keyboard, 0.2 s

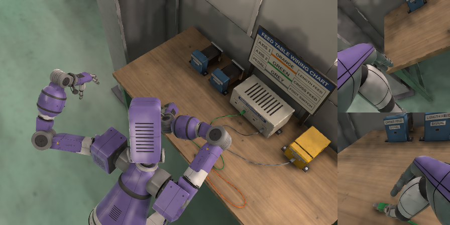R -36 1520 914, -47 73 50, 73 0 68, 9, tips 15 30 124, 15 64 125, 6 44 74, -10 40 66. L -416 1343 918, 0 100 0, -61 0 -79, 96, tips 15 12 123, 21 -106 124, 4 -106 125, -13 -107 122. Base. Camera 1565, 0 86 50, 100 1 0

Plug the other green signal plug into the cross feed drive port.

R> a5 f19 w5
